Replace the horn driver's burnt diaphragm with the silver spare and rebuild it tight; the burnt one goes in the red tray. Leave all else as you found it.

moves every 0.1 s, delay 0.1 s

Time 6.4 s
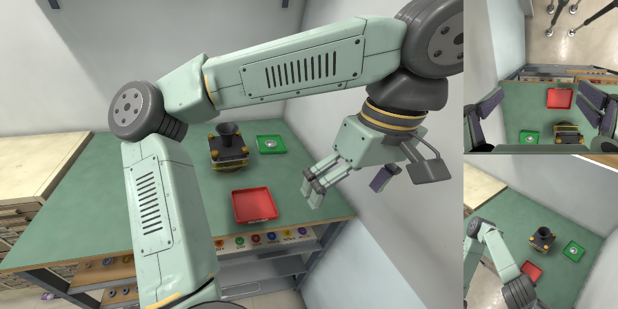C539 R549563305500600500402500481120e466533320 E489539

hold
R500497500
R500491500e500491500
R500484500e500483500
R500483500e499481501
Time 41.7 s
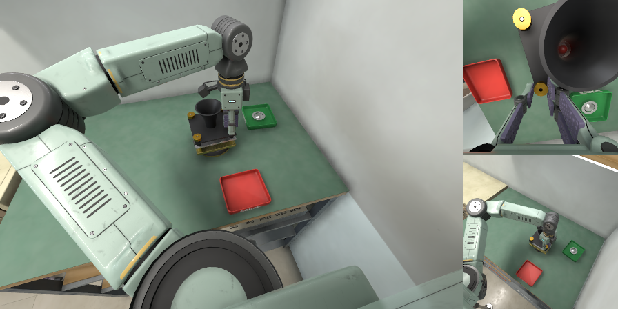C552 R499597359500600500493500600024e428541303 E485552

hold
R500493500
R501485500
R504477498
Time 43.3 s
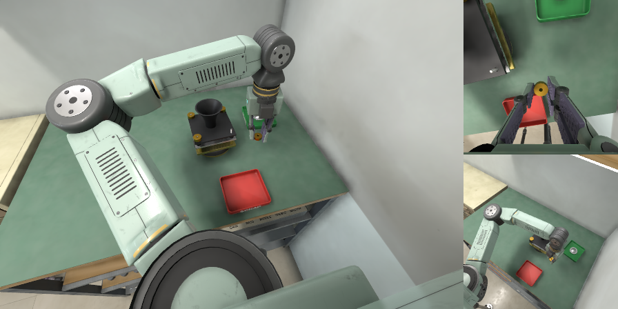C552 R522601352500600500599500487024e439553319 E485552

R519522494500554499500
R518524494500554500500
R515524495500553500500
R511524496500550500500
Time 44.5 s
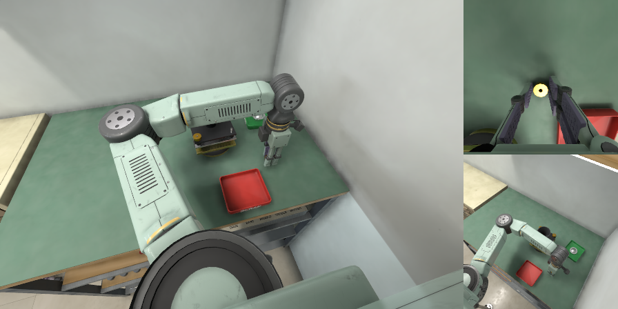C552 R531622348500600500523500403038e444569325 E485552

hold
hold
hold
hold
R500492500
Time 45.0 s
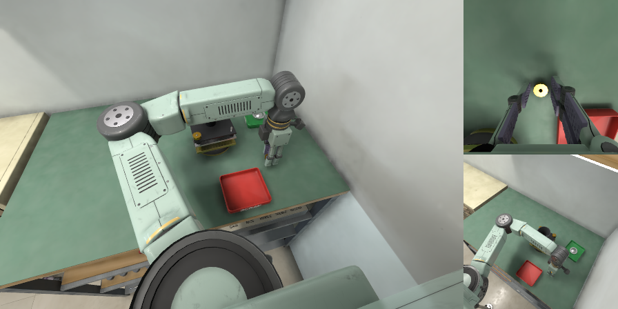C552 R531621348500600500523500403038e444568325 E485552

R499481501500502500495
R493467506500515500500
R486458512500529500500e494475493
R479455519500538500500e491469489
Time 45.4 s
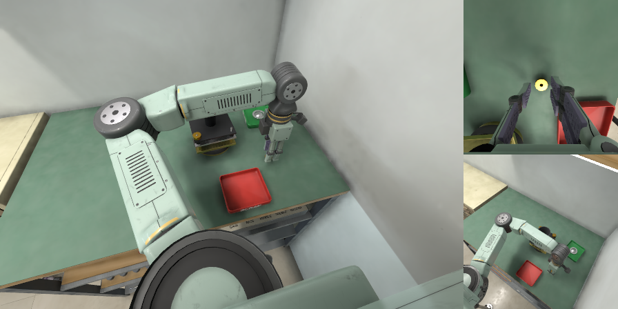C552 R529611350500600500509500400033e443562324 E485552

R474459524500542500500e490464485
R471462527500544500500e491469485
R470465528500543500500e493473486
R469465528500544500500e496483491
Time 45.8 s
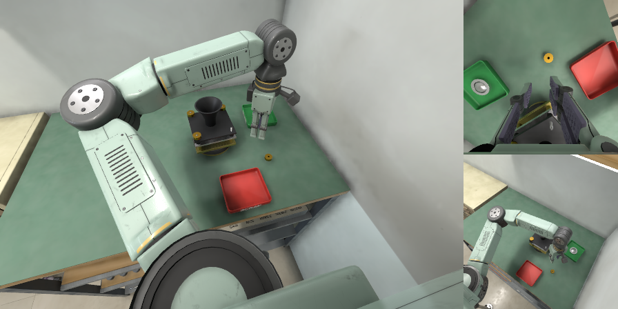C552 R518594360500600500452500413033e440549318 E485552

R469466528500544500500e498481491
R469465529500544500500e501484494
R469465529501544501500e504489499
R469466529501545501500e506486499
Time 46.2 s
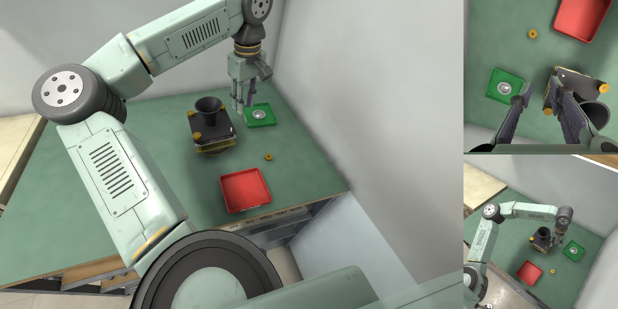C552 R506580372501600499410500457033e440543316 E485552

R468470529501544500500e507485499
R471485526500542500500e505496502
R477504522500536501500
R487516514501523501500
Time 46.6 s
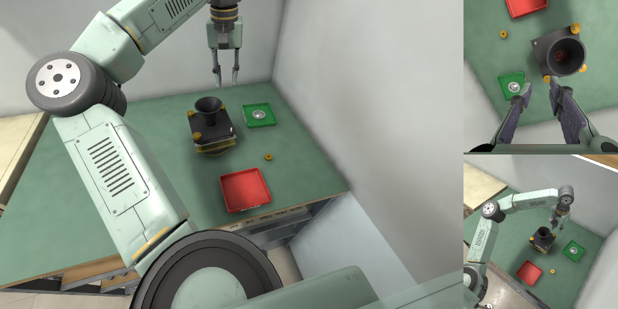C552 R493570383501600499401501516033e442541316 E485552

R495517505
R499513500
R501509500
hold
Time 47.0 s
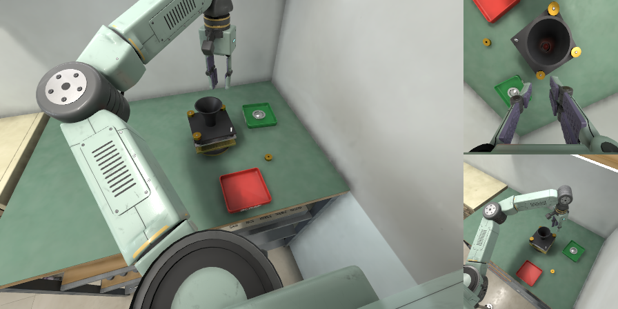C552 R491576385500600500404500529033e440544317 E485552

R500502500
hold
hold
R500515500497500502500
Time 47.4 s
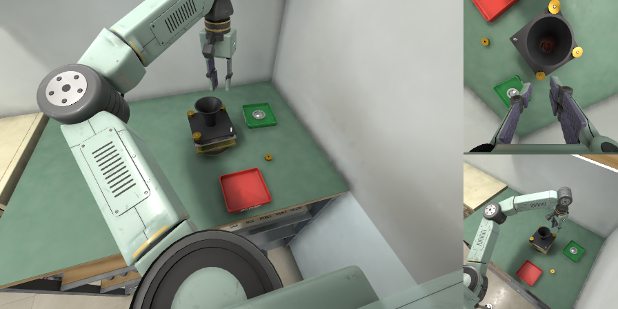C552 R491577386500600500404500529033e440545316 E485552

R501529501494500503500e505505506
R501535501494499503500e504502504
R500529500e500502501
R499524499500499500500
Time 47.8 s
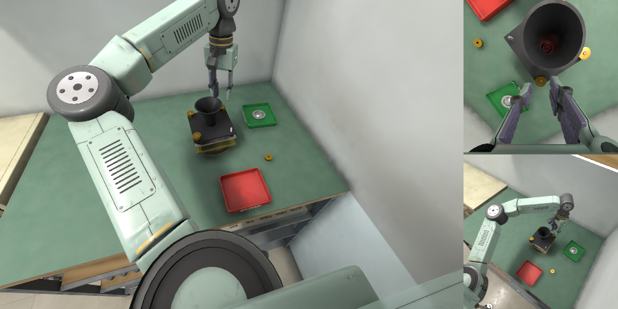C552 R491589386496600494404498528033e441546318 E485552

R499521500503499498500
R500516500504499497500
R500510499504500498482
R500506499503500499500
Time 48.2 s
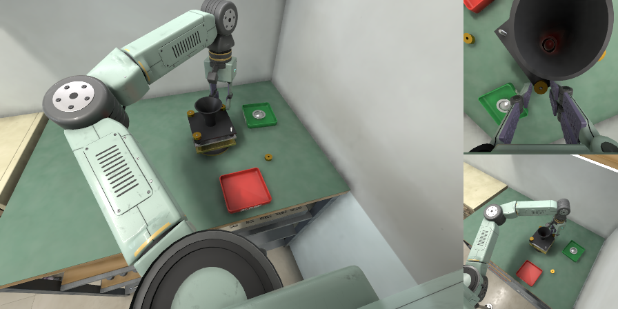C552 R491596385499600498404500527033e437550316 E485552

R500503500502500499500
R500501500
hold
hold
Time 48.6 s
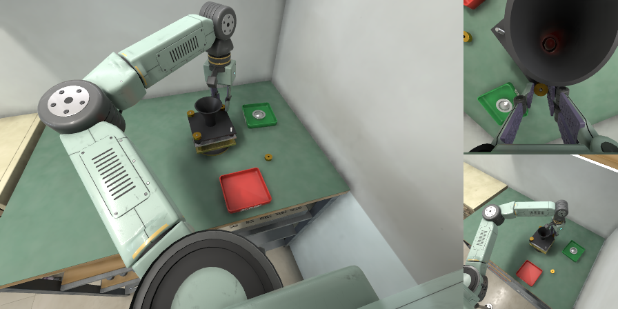C552 R491597385500600500404500527024e436551315 E485552

hold
hold
R500501500500477500500
R500500500500455500500
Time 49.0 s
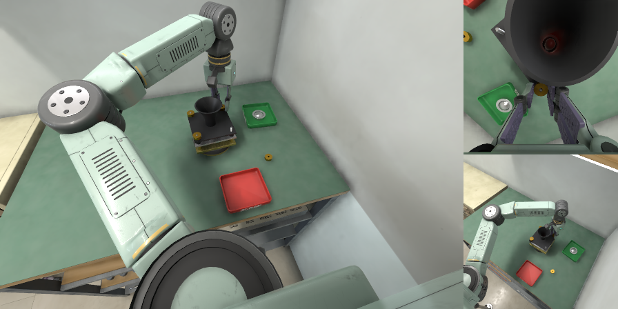C552 R491597385500600500401500517024e436550315 E485552

R500500500500444500500
R500500500500443500500
R500500500500443500500
R500500501500442500500
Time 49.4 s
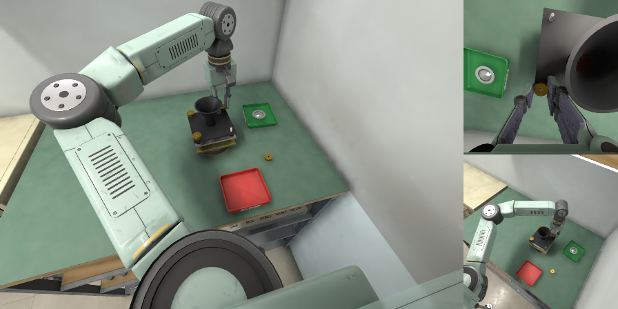C552 R491597385500600500420500440024e436546314 E485552

R500500500500442500500
R500500500500442500500
R500500500500443500500
R500500500500443500500e501496499
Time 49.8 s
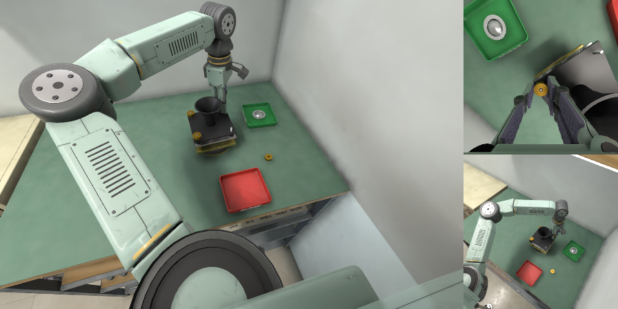C552 R491597386500600500490500401024e437542313 E485552

R499500500500443500500
R499500500500442500500
R499500500500442500500e500502501
R500500500500443500500
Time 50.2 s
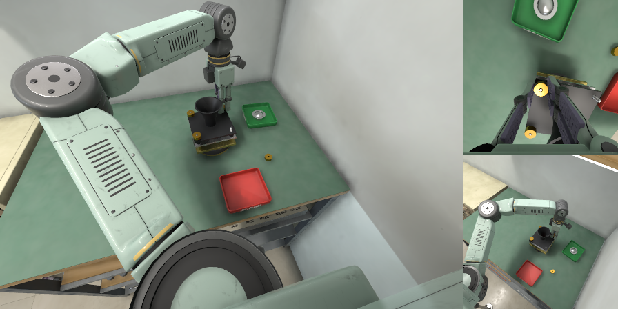C552 R491597386500600500566500425024e438540313 E485552

R500500500500443500500e500501501
R500500499500442500500e499504502
R500500499500442500500
R500500499500442500500e501497499
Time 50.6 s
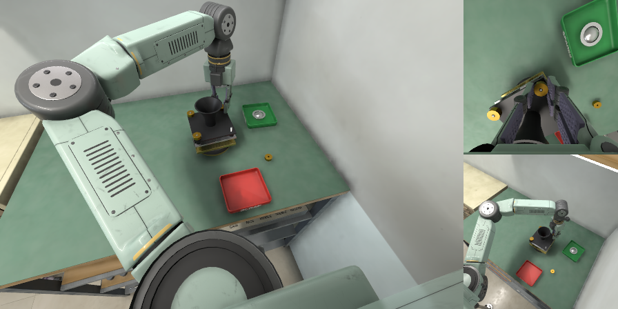C552 R491597385500600500600500497024e437541313 E485552

R500500499500443500500e500502501
R500500499500442500500
R500500499500442500500e501497500
R500500499500442500500e499502500
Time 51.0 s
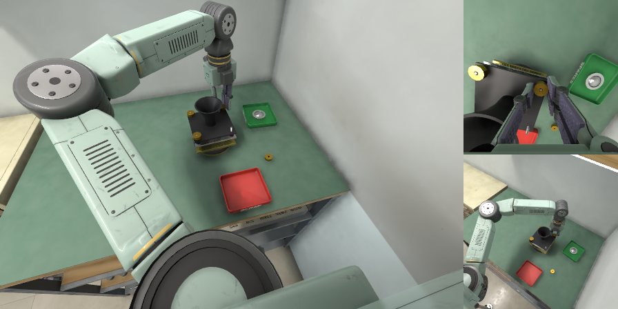C552 R491597385500600500570500571024e438540312 E485552

R500500499500444500500
R501500499500442500500e500502501
R501500499500442500500e499504501
R501501500500446499500
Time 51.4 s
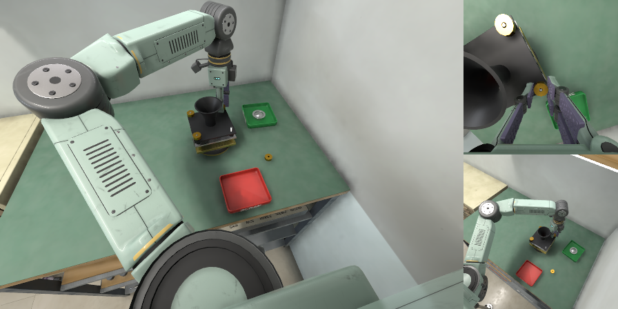C552 R491597385499600500497500600024e438541313 E485552

R500501500500465499500
R500501500500487500500
hold
R500501500500500500500
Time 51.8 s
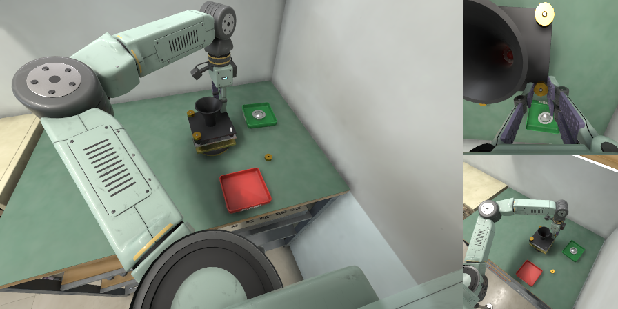C552 R491597385500600500466500594024e438540313 E485552

R500501500500500500510
R500501500500502500507
R501500500500508500500
R500499500499526500500
R500500500498545500500
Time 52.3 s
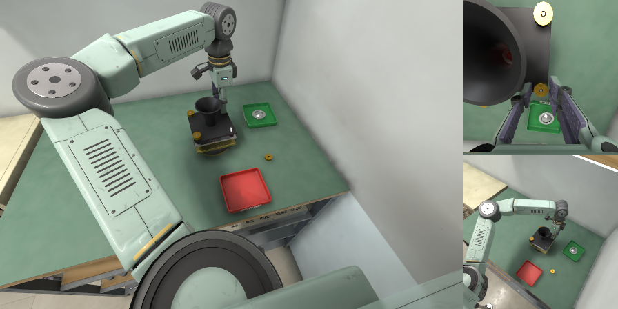C552 R491597385500600500474500597031e438541313 E485552

R500501500497555500500
R500500501497557500500
R500499501498557500500
R500500501498557499500
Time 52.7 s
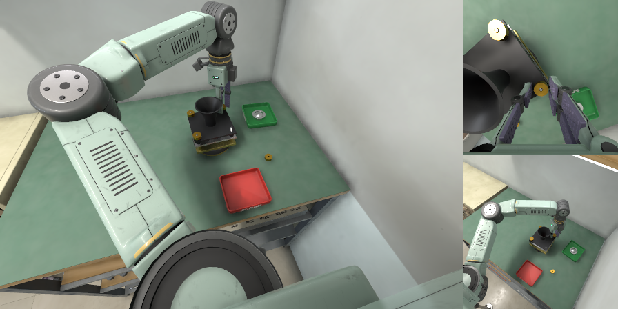C552 R491597385499600497539503592031e438544315 E485552

R500500500498557498500
R500500500498557498500
R500501500499556498500
R501500500499556497500
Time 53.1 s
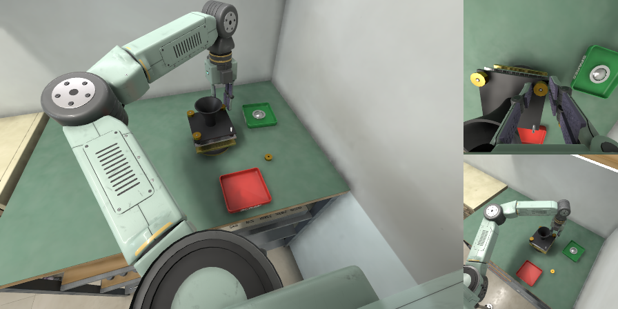C552 R491597386498600495597503525031e439549317 E485552

R500500500498556498500e500501500
R499500500499557498500
R500500500499557497500
R500501500498556497500
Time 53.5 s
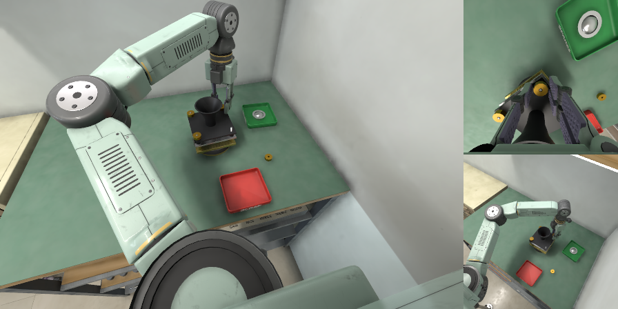C552 R491597386498600496585500447031e438551317 E485552

R500500500498556498500e501493498
R500500500499556498500
R500499500499556497500
R500501500498557497500
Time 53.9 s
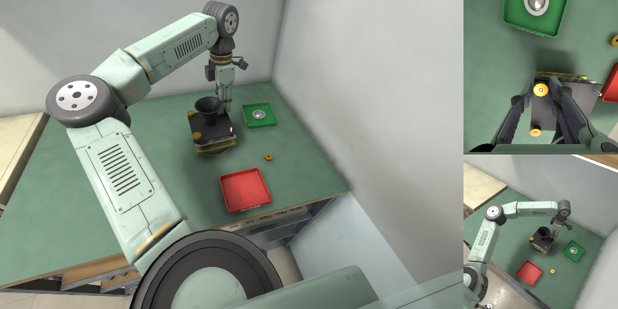C552 R491597386497600496520496402031e438551318 E485552

R500500500499557497500e500499500
R500500500499557497500e500491497
R500499500500557497500
R500500500500557497500
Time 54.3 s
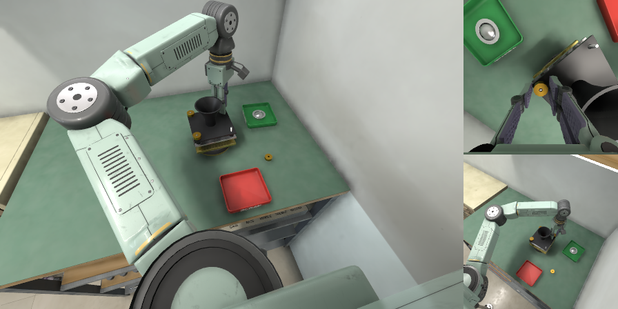C552 R491597386498600496444495418031e438550317 E485552

R500501500501558497500
R500500500502556498500e496501497
R500500499502556498500e496495495
R500499499502553499484
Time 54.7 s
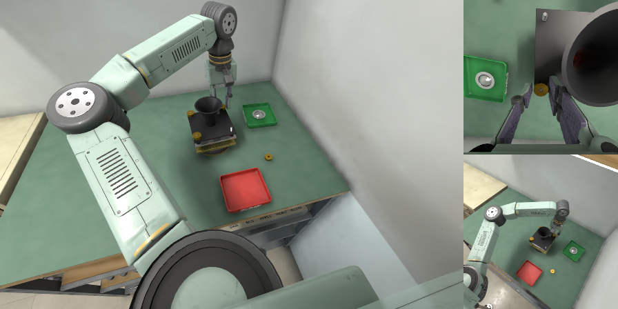C552 R491597386499600499401499485031e437551316 E485552

R500500500501537499500
R500500500500514500500
R500500500500482500500
R500500500500457500500
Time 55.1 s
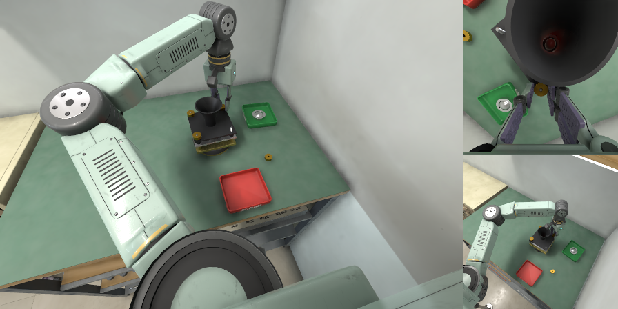C552 R491597385500600500403500524025e436551315 E485552

R500500500500445500500
R500500500500443500500
R500500500500443500500
R500500500500443500500
